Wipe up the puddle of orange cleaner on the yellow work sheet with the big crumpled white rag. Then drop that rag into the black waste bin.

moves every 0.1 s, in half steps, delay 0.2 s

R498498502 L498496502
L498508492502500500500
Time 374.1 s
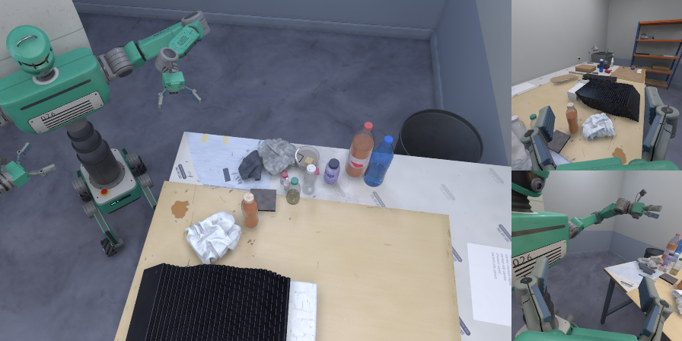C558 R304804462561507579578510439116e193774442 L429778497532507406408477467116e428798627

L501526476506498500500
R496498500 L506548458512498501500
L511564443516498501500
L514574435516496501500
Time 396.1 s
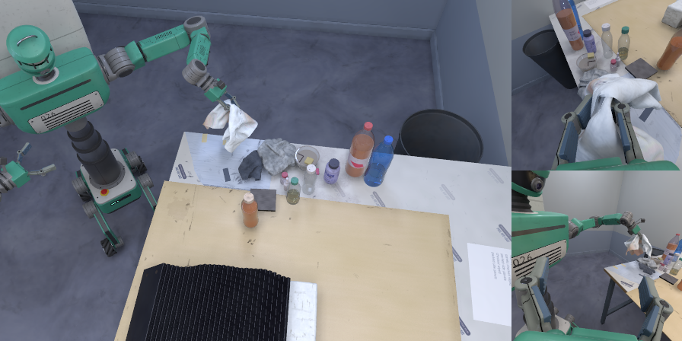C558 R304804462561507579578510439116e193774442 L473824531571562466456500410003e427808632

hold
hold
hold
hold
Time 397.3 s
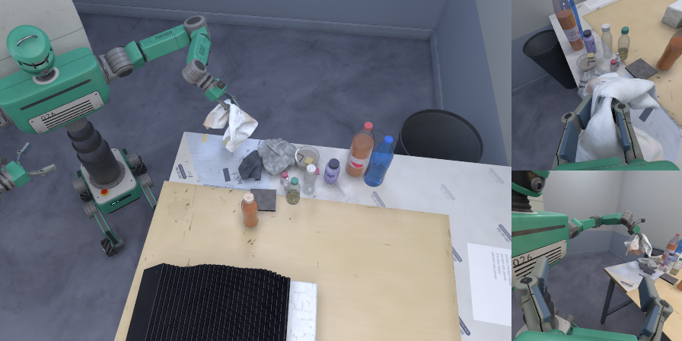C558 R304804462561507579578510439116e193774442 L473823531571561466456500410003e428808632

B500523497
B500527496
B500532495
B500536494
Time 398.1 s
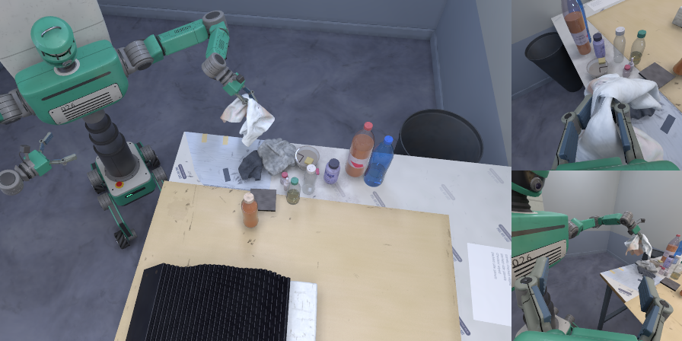C558 R322804475563507577577510437116e210774456 L493824539570561464454500411003e448809641

B501557492
B500559491
B500562490
B500565490
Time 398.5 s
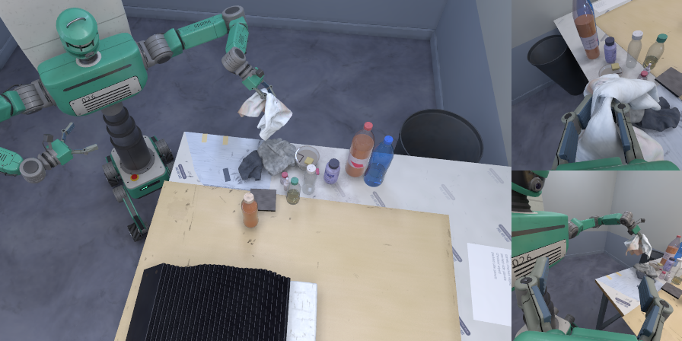C558 R340804486565507576575510435116e227774470 L513824546569561462452500412003e470808649

B501568490
B501569490
B501571489
B500572489
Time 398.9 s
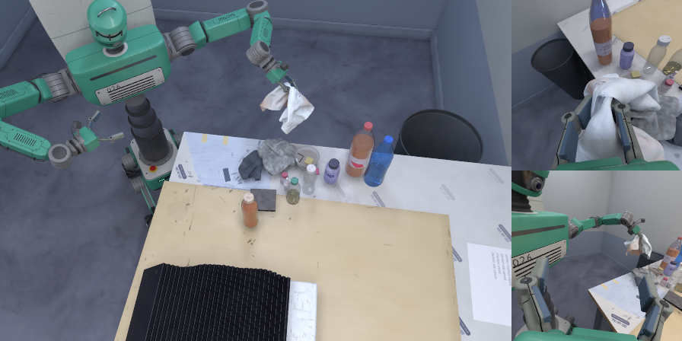C558 R363804500567507574573510432116e248774486 L537824554568561460449500414003e497808658

B500573489
B501574489
B501575488
B501574488
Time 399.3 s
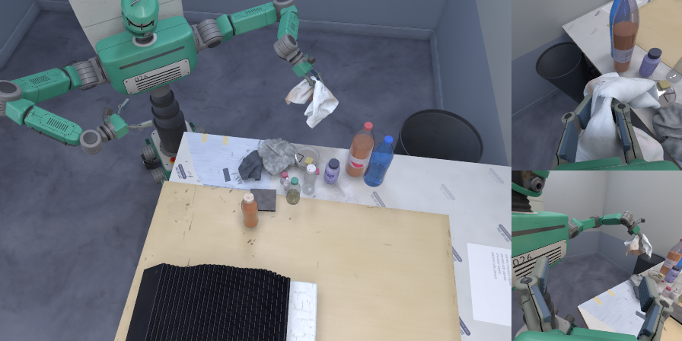C558 R388804514570507571571510430116e272774504 L564824562567561458446500416003e526808667

B500574489
B500573489
B501572489
B501571489
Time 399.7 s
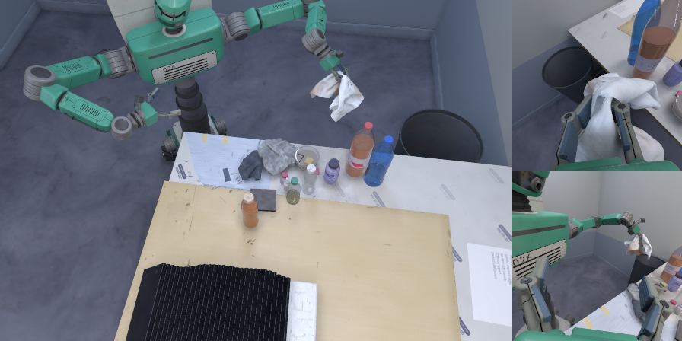C558 R414804527572507569568510428116e298774521 L592824569565562455443500418003e558808675

B500569489
B500566490
B501564490
B501561491
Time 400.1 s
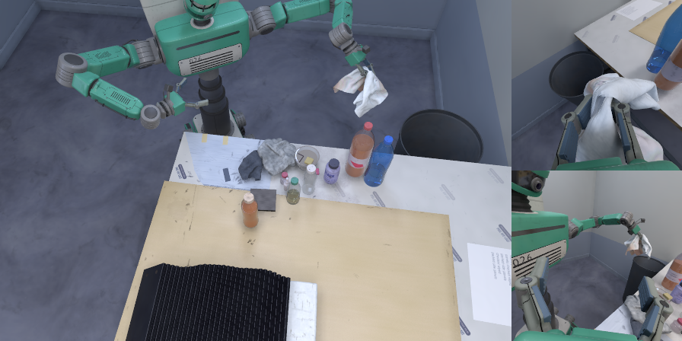C558 R440804539574507566566510425116e323774537 L618824575563562453441500420003e588808682

B500558491
B500555492
B500551492
B500547493
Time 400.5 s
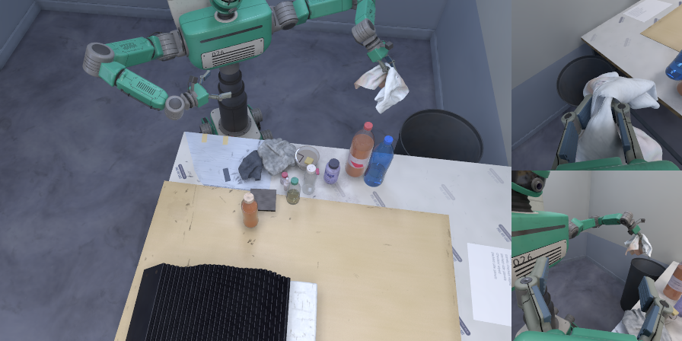C558 R461804548576507564564510423116e346774550 L641824579562562451438500421003e615808687

B500544493
B501540494
B501534495
B500529495
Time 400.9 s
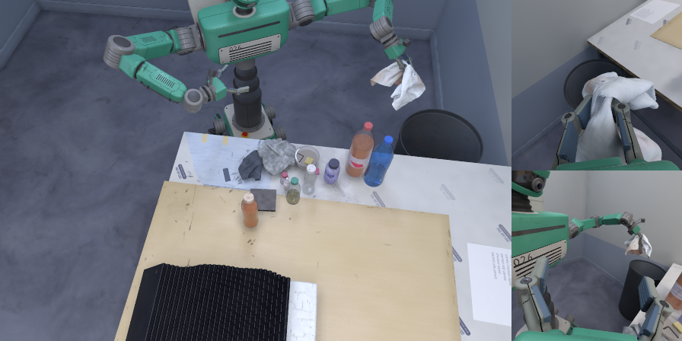C558 R478804555578507563562510422116e363774560 L658824582561562450437500423003e636808691

B500525496
B500521497
B500515498
B500510498
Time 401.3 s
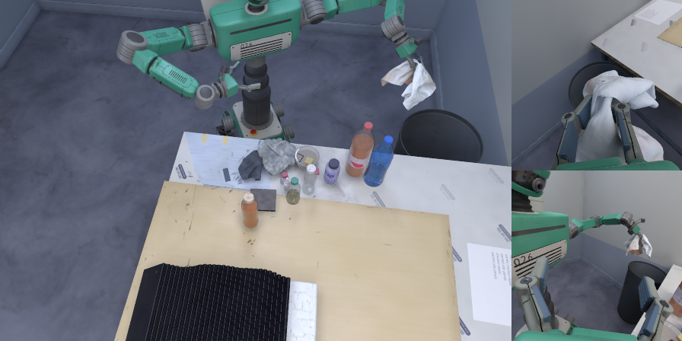C558 R489804559578507562561510421116e374774566 L669824584560562449436500423003e649808693

B500505499
hold
hold
hold
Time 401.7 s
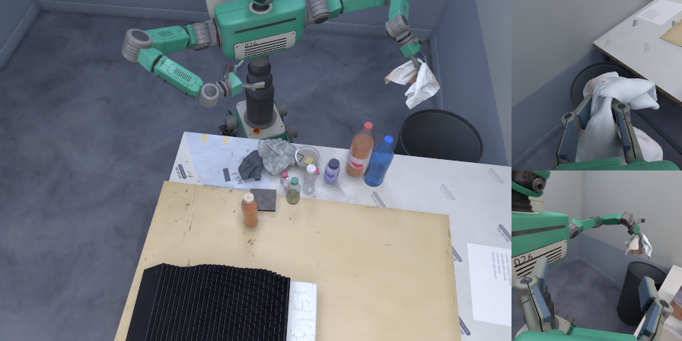C558 R492804560579507561561510421116e379774568 L673824584560562449435500424003e654808693

hold
hold
hold
hold
